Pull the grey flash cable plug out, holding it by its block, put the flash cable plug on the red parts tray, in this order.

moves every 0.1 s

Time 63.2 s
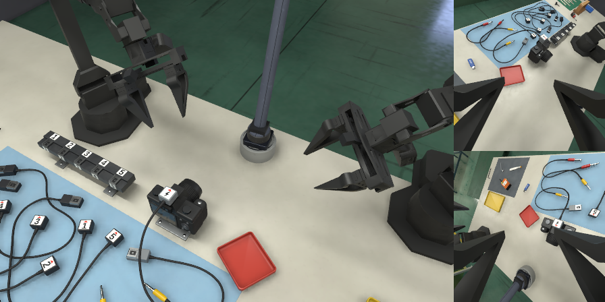C549 R473614369536581454409541500066 L539625348432573505481476595066

R499493501498500499500 L500495500500500502500
R499497499499502500500
R499503497500506503500
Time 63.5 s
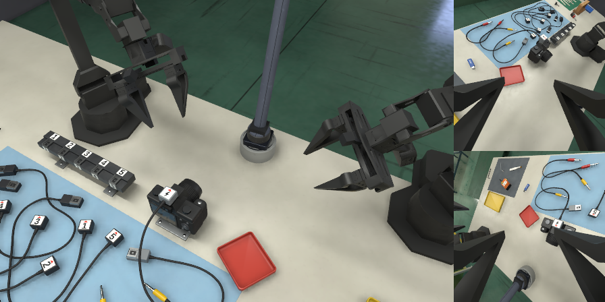C549 R473614369536581454409541500066 L539625348432573505481476595066

R498514493501513508500
R498527488502521514500
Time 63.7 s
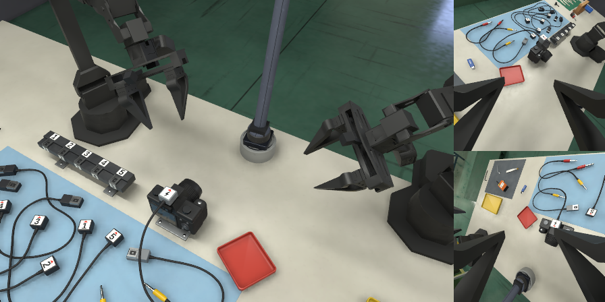C549 R473616368531582453408538505066 L539625348432573505481475595066

R497537483499528519500
R497544480496532523500
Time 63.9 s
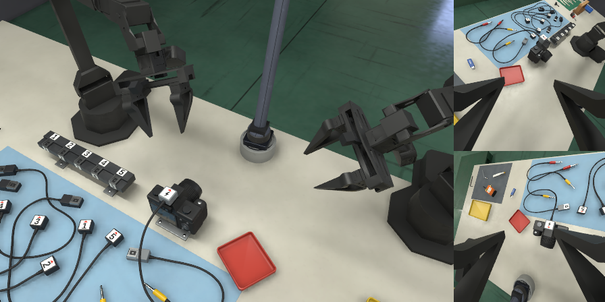C549 R472622366517586451406529520066 L539625348432573506481475595066

R497549481493530524500
R498551483492526525500
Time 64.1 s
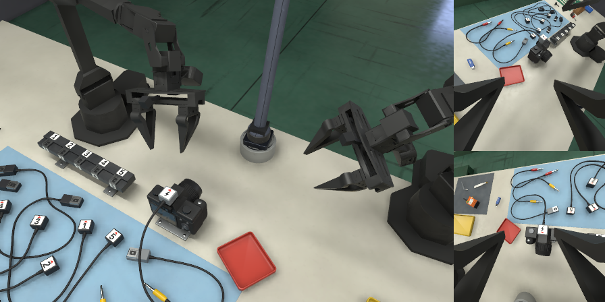C549 R471631363496585448409518536066 L539625348432573506481475595066

R498545487492519521500
R499536490494512517500 L500495500
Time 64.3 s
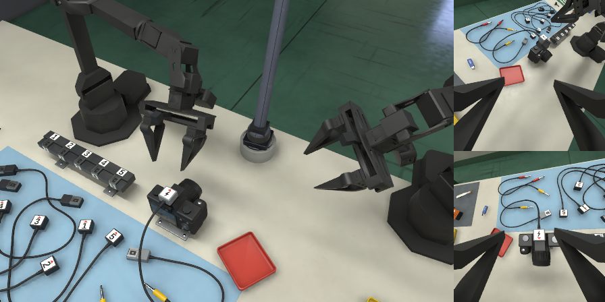C549 R471637361483583447411510545066 L539625348432573506481475595066

R499523494496506511500
hold
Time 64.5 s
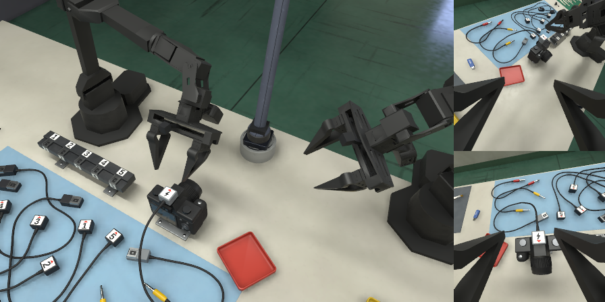C549 R471643360472579446414504550066 L539625348432573506481475595066

hold
R499499500499501501500
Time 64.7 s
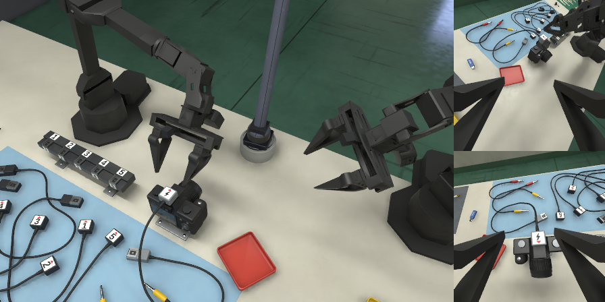C549 R471645359469578446414502551066 L539625348432573506481475595066

hold
R499498500499501500482
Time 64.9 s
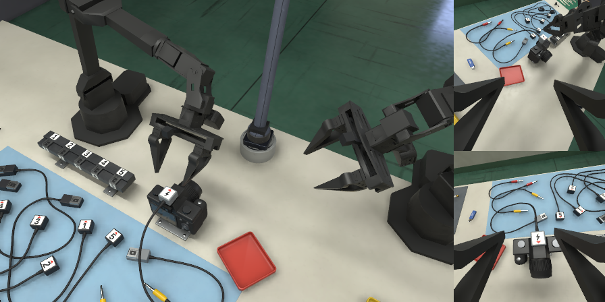C549 R471645359469578446414502552066 L539625348432573506481475595066

R498501499500500501500
R496506499501499501500
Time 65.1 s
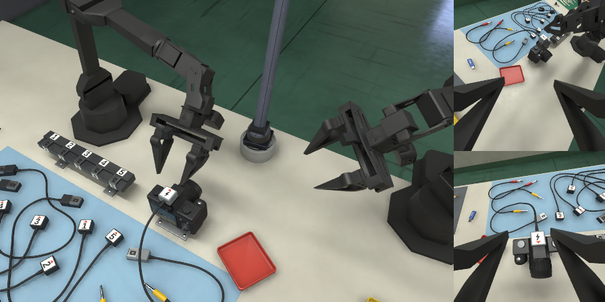C549 R471645359468578446415501552052 L539625348432573506481475595066

R493515498504499502500
R490523496506498502500
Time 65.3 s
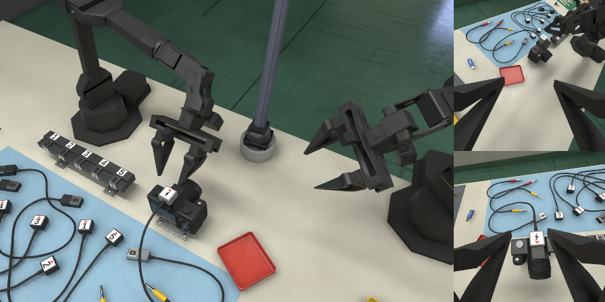C549 R470647359468578447414500551048 L539625348432573506481475595066

R490528495506498502500
R492529495
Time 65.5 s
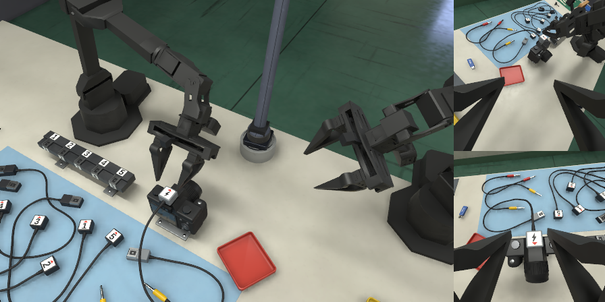C549 R468651359467580450414497551048 L539625348432573506481475595066

R495526497502499501500
R498521498501499500500
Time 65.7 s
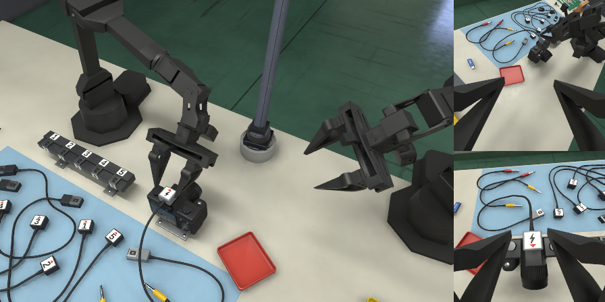C549 R468656358467581451413495550048 L539625348432573506481475595066

R499514498
R499507498
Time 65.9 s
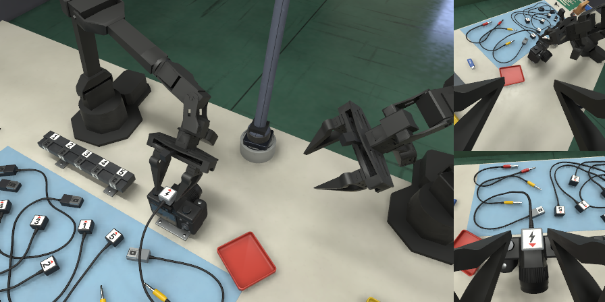C549 R467659358467581451413495549048 L539625348432573506481475595066

hold
R499500498499500499460
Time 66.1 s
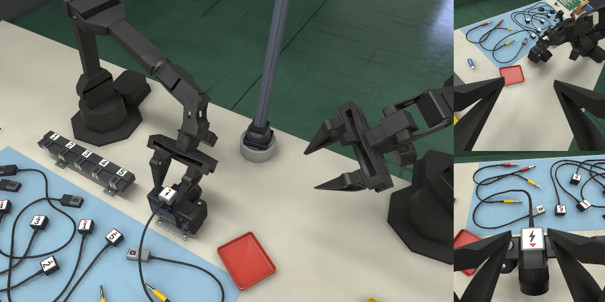C549 R467660358467581451413495549048 L539625348432573506481475595066

R499499498499500499460
R499498498499500500460
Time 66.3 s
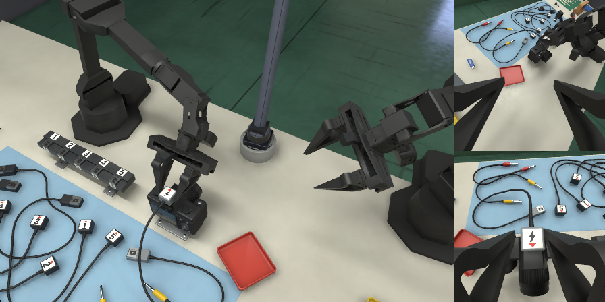C549 R467660358467581452413494550034 L539625348432573506481475595066

R501497498499500499466
hold
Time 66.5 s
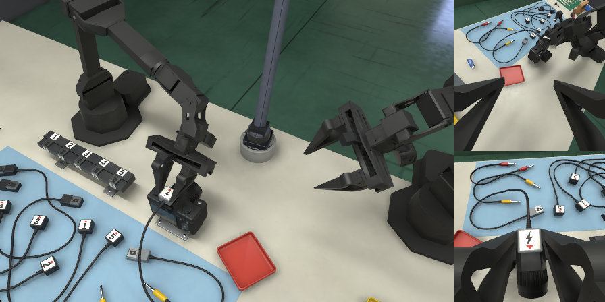C549 R466660359467581452414494550029 L539625348432573506481475595066

hold
R501495494498499499500
R499494489
R497493483
